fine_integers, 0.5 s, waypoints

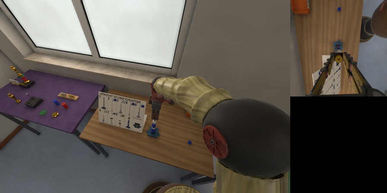R 438 370 315, 0 0 -100, -96 -29 0, 35. Camera 44 234 991, 56 31 -76, 48 -88 0
43812,37024,31527,-25203,18723,-35,3480

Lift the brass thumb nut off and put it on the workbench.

43805,37032,31549,-11494,29191,26,3483
